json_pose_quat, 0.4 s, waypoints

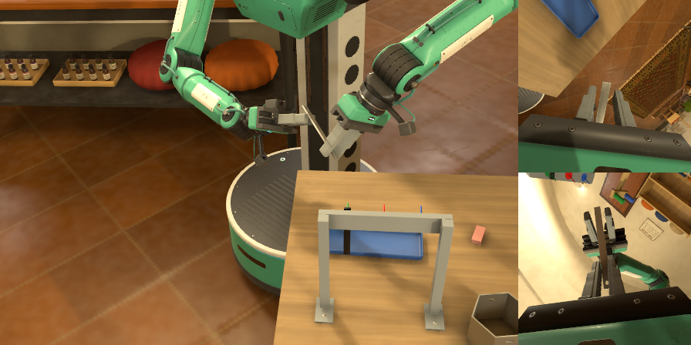R 397 404 209, -12 91 39, -83 12 -55, 11. L 423 501 193, 49 -34 -81, 83 -12 55, 27. Camera 1165 1168 986, -49 -59 -64, -73 68 -8
{"right": {"position": [0.397, 0.404, 0.209], "rotation": [0.718, -0.508, 0.215, 0.425], "gripper": 0.011}, "left": {"position": [0.423, 0.501, 0.193], "rotation": [0.299, 0.744, 0.591, 0.090], "gripper": 0.027}}

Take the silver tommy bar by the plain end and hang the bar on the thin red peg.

{"right": {"rotation": [0.720, -0.508, 0.212, 0.423], "gripper": 0.000}, "left": {"position": [0.424, 0.501, 0.190], "rotation": [0.297, 0.743, 0.592, 0.090], "gripper": 0.000}}
